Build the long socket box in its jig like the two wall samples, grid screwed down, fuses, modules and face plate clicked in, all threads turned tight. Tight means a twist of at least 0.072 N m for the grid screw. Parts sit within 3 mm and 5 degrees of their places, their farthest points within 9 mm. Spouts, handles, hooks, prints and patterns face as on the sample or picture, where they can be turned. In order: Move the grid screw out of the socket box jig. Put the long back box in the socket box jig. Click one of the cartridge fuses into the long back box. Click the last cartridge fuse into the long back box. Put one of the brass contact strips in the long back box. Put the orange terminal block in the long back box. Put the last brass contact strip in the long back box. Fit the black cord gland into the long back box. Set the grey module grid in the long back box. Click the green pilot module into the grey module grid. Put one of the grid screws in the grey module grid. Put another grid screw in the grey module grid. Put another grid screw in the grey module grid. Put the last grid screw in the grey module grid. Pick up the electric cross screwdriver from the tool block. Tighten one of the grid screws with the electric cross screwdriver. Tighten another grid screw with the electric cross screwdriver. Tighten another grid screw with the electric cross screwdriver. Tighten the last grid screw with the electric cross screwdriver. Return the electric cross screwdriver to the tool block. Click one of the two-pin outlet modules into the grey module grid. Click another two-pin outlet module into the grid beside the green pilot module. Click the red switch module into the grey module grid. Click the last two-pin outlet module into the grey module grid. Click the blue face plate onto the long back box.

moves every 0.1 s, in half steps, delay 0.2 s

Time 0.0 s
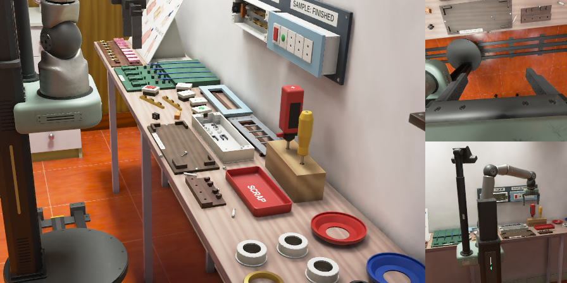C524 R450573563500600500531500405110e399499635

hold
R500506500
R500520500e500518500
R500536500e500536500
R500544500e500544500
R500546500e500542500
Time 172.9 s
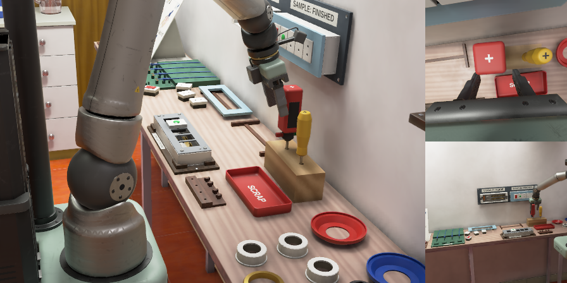C524 R535608551530595509528500404060e469514479

hold
hold
B500501500
B500504500
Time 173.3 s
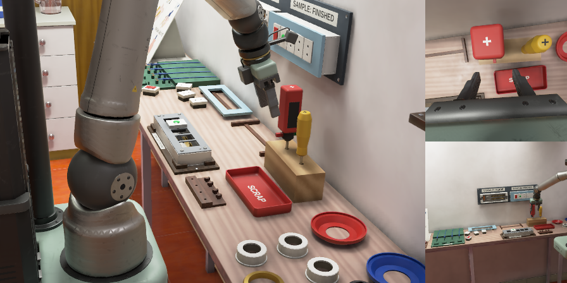C524 R531608550530595509528500404060e467513478

B500509500
R500500500 B499516500
B499523500
B500529500
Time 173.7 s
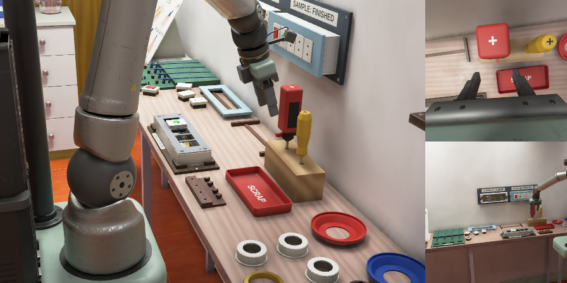C524 R530608553530595509528500404060e467513480

B500535500
B500541501
B499546501
B499551500
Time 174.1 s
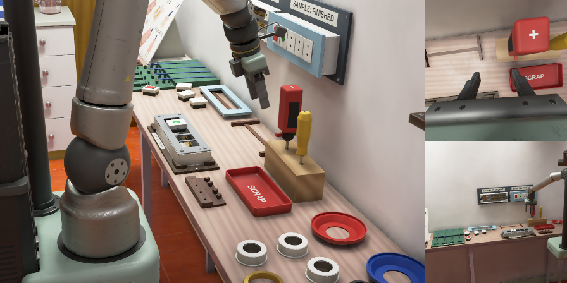C524 R526608566530595509528500404060e463513491

B500555500
B499559501
B499562501
B500565500
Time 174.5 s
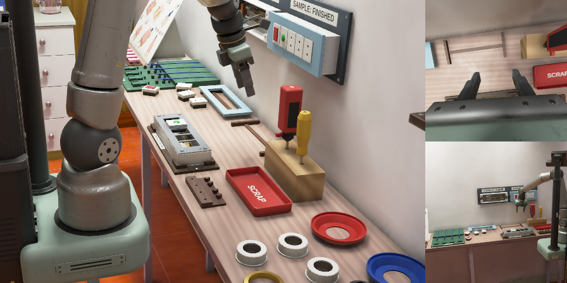C524 R518608588530595509528500404060e455513513

B500568500
B499569501
B499570501
B500570500
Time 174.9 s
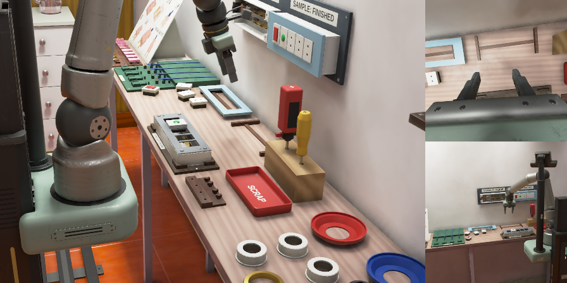C524 R510608613530595509528500404060e446513540

B499570500
B499570501
B500568501
B500566500
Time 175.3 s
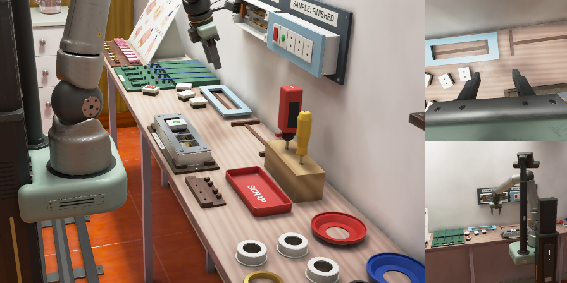C524 R498608647530595509528500404060e436513570

B500563500
B499560501
B499557501
B500553500
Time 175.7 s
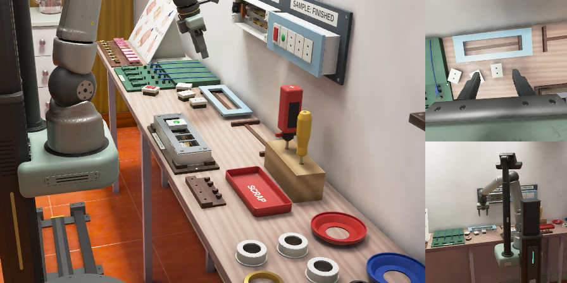C524 R489608675530595509529500404060e426513599

B500548500
B500542501
B500536501
B500531500
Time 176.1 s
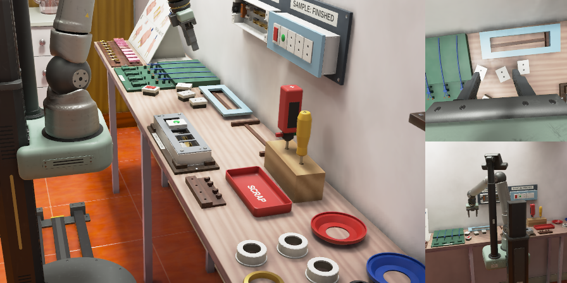C524 R482608694530595509529500404060e418513621

B500525500
B500519500
B500512500
B500506500
